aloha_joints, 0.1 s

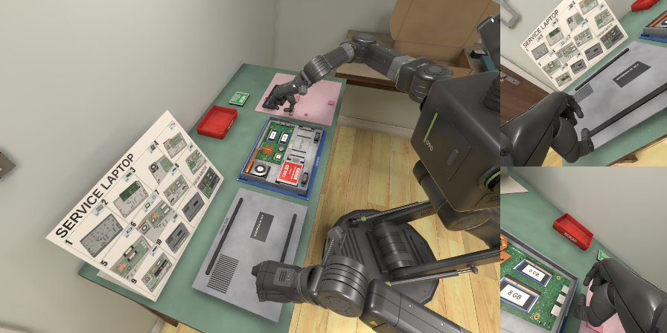R joints 88 73 -75 120 52 -82 71, 501 -364 70, 3 -2 -100, 91 -42 4, 8, tips 17 30 107, 18 63 108, 6 43 74, -10 40 66, -21 39 59. L joints 86 61 -70 95 77 -59 11, 595 300 71, 5 -2 -100, -92 38 -6, 11, tips 17 -28 106, 18 -66 108, 7 -43 74, -10 -40 66, -22 -39 59. Torso joints 182. Base. Camera 637 473 697, 0 -66 -76, -100 3 -3
[1.507, 1.063, -1.230, 1.652, 1.341, -1.028, 0.200, 0.11, 0.017, -0.028, 0.106, 0.018, -0.066, 0.108, 0.007, -0.043, 0.074, -0.010, -0.040, 0.066, -0.022, -0.039, 0.059, 1.541, 1.280, -1.310, 2.086, 0.915, -1.436, 1.240, 0.08, 0.017, 0.030, 0.107, 0.018, 0.063, 0.108, 0.006, 0.043, 0.074, -0.010, 0.040, 0.066, -0.021, 0.039, 0.059, 0.182, 0.000, 0.000, 0.000]

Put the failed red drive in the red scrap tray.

[1.506, 1.064, -1.230, 1.652, 1.342, -1.027, 0.200, 0.12, 0.017, -0.028, 0.106, 0.018, -0.065, 0.108, 0.007, -0.043, 0.074, -0.010, -0.041, 0.066, -0.021, -0.039, 0.059, 1.549, 1.147, -1.316, 2.137, 0.874, -1.568, 1.379, 0.02, 0.017, 0.032, 0.105, 0.019, 0.056, 0.105, 0.006, 0.043, 0.073, -0.010, 0.040, 0.065, -0.021, 0.039, 0.059, 0.183, 0.000, 0.000, 0.000]
